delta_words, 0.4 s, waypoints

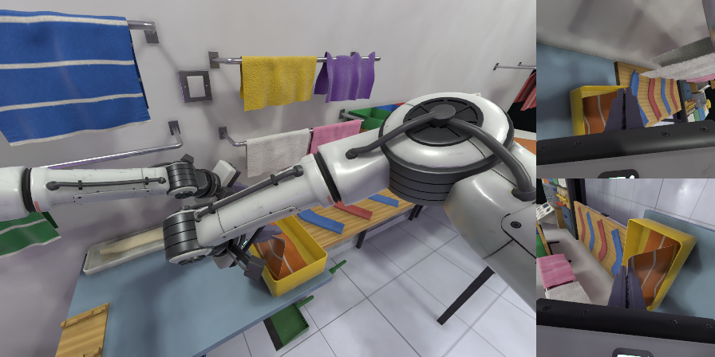R 17 377 353, 50 62 61, -58 76 -30, 2. L -73 375 530, 42 59 69, 58 -76 30, 3. Base. Head 0 32. Camera 575, 0 53 85, 100 0 0

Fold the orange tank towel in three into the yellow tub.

R right 29 down 33 away 15 tipnear 1 tipleft 1 open 3 L right 30 down 33 away 15 tipnear 1 tipleft 1 open 1 B500500500
